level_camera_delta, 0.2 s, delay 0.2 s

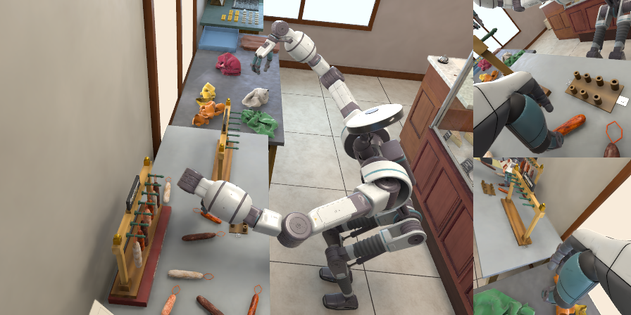R 225 988 2062, -1 100 0, -80 -1 -59, 37, tips 22 29 153, 30 87 155, 6 86 154. L -19 1242 1195, 0 100 0, -54 0 -84, 28, tips 21 -24 153, 22 -92 154, 8 -54 93. Base. Camera 1332, 5 62 78, 100 -8 0

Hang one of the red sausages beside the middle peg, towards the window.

R500500500t500500500i500500500m500500500 L500513499500501500501t500500500i499499500m500500500 B500500500
